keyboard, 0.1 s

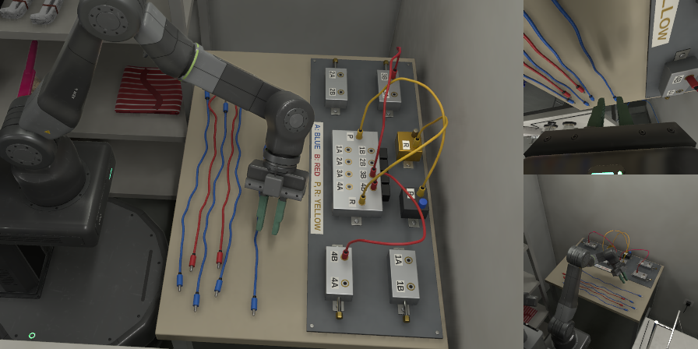R 13 1064 624, -17 79 -58, 96 0 -28, 21. Base. Camera 1948, 0 82 57, 100 0 0

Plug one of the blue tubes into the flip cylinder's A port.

> a7 f4 s21 k2 q3
